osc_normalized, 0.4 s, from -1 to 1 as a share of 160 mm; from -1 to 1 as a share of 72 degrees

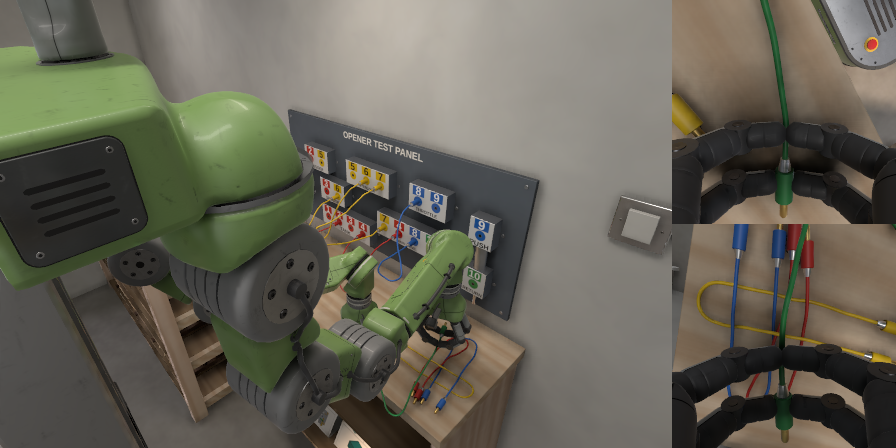R 533 -122 84, 0 0 -100, -35 94 0, 0, tips 18 -7 132, 18 6 132, -18 10 129, -18 -12 129. L 444 49 -2, 0 -1 -100, -84 55 0, 0, tips 18 8 131, 18 -6 131, -18 -11 130, -18 12 129. Base. Camera -51 -495 805, 54 67 -51, 76 -65 -6

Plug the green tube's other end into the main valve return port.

[-0.024, 0.008, 0.166, 0.008, -0.024, -0.053, 0.99, 0.000, 0.000, 0.000, 0.000, 0.000, 0.000, 0.000, 0.000, 0.000, 0.000, 0.000, 0.000, -0.007, 0.007, 0.172, 0.010, -0.010, -0.088, 1.00, 0.000, 0.000, 0.000, 0.000, 0.000, 0.000, 0.000, 0.000, 0.000, 0.000, 0.000, 0.000, 0.000, 0.000, 0.000]
